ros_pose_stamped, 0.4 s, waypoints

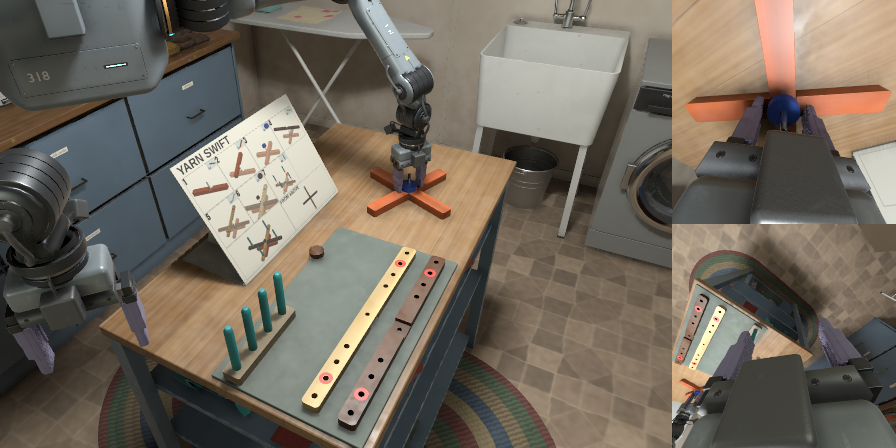R 660 -10 330, 0 0 -100, 0 -100 0, 94. L 98 701 35, 0 0 -100, 6 -100 0, 57. Base. Camera 1119 132 789, -75 26 -61, 35 94 -3
right_pose: {position: {x: 0.6595, y: -0.0104, z: 0.3300}, orientation: {x: -1.000, y: 0.000, z: 0.000, w: 0.000}}
right_gripper: {position: 0.0940}
left_pose: {position: {x: 0.0976, y: 0.7007, z: 0.0349}, orientation: {x: -1.000, y: -0.030, z: 0.002, w: 0.001}}
left_gripper: {position: 0.0567}
base: {forward: 0.0000, left: 0.0000, turn_left: 0.000}

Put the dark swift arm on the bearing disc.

right_pose: {position: {x: 0.6596, y: -0.0103, z: 0.3301}, orientation: {x: -1.000, y: 0.000, z: 0.000, w: 0.000}}
left_pose: {position: {x: 0.1092, y: 0.6931, z: 0.0611}, orientation: {x: -0.999, y: -0.033, z: 0.001, w: 0.001}}
left_gripper: {position: 0.0518}
base: {forward: -0.0001, left: 0.0001, turn_left: 0.000}
